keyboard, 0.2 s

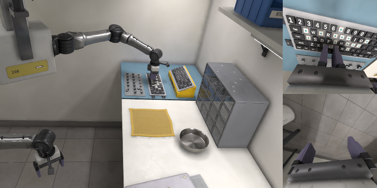R -341 896 672, 0 100 0, -79 0 -61, 94. L 158 795 1424, 0 100 0, 9 0 -100, 15. Camera 1591, 5 55 83, 100 -9 0

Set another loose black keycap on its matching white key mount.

L> d22 f6 w21 x15
